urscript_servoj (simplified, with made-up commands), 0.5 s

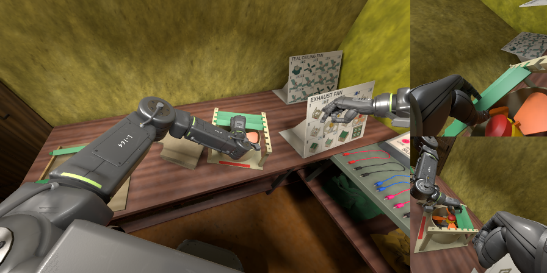R joints 96 63 -95 80 136 -55 -49, 580 -285 1082, 6 30 -95, 58 77 28, 0, tips 18 37 68, 15 40 104, 5 36 63, -8 34 56, -18 32 50. L joints 83 7 -118 83 2 -78 118, 645 -19 940, 67 5 -74, -74 -5 -67, 14, tips 12 -21 105, 13 -57 106, 5 -37 54, -9 -36 49, -18 -34 44. Torso joints 747. Base. Head 14 49. Camera 130 17 1414, 64 16 -75, 24 -97 0
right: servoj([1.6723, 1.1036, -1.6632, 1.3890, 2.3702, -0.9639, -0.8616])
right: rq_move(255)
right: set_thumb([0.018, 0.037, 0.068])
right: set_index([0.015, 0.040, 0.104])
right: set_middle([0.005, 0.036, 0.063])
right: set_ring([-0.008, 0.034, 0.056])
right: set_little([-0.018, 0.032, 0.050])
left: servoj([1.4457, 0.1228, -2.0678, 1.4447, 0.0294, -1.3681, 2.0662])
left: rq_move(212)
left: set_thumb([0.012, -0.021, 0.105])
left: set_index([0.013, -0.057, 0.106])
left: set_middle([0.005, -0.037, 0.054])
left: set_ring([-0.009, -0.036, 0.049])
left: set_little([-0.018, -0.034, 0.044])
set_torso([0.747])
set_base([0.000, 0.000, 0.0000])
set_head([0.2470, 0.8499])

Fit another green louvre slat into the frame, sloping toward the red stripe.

right: servoj([1.6747, 1.1043, -1.6628, 1.3899, 2.3696, -0.9657, -0.8594])
right: set_index([0.015, 0.039, 0.105])
left: servoj([1.4009, 0.1342, -2.0255, 1.4387, -0.0407, -1.3882, 2.0372])
left: rq_move(196)
left: set_thumb([0.012, -0.018, 0.105])
left: set_index([0.013, -0.060, 0.106])
left: set_ring([-0.009, -0.035, 0.048])
set_torso([0.746])
set_base([0.000, 0.000, 0.0005])
